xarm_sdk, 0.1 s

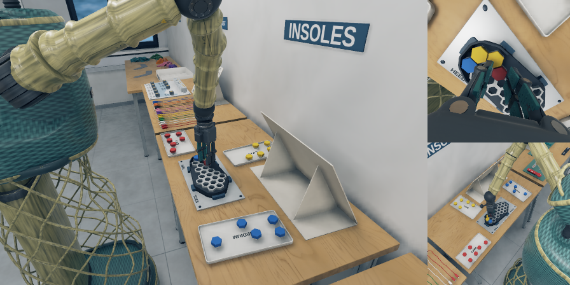R 594 -143 73, -1 0 -100, 48 -88 -1, 33. Base. Camera 329 -1034 641, 28 84 -47, 94 -34 -4
arm.set_servo_cartesian([593.5, -143.0, 73.3, -179.6, 0.5, 28.6])
arm.set_gripper_position(254)
base.move(0.0, 0.0, 0.0)

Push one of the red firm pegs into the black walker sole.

arm.set_servo_cartesian([593.9, -143.5, 76.0, -179.7, 0.5, 28.5])
arm.set_gripper_position(116)
base.move(0.1, 0.0, 0.0)
